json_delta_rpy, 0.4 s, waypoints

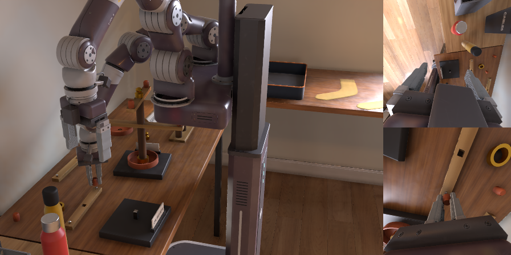R 329 226 47, 1 -1 -100, 85 53 0, 19. L 139 573 371, 0 0 -100, 95 -32 0, 94. Base. Camera -333 1384 856, 24 -87 -43, -96 -27 -1

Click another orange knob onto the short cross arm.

{"right": {"position": {"x": -4.1, "y": 4.7, "z": -6.0}, "rotation": {"roll": 0.2, "pitch": 0.3, "yaw": 0.4}, "grip": 0.00}, "left": {"position": {"x": 0.3, "y": -0.5, "z": 0.1}}, "base": {"forward": -0.2, "left": 0.1, "turn_left": 0.0}}
